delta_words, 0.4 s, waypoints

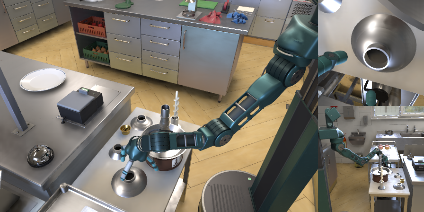R -109 795 584, -34 94 -6, 60 17 -78, 129, tips 0 -50 151, 99 57 134, -47 27 153. Base. Camera 881, 1 62 78, 100 -2 0

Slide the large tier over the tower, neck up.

R right 17 down 35 near 1 tipaway 0 open 1t500500500i500500500m500500500
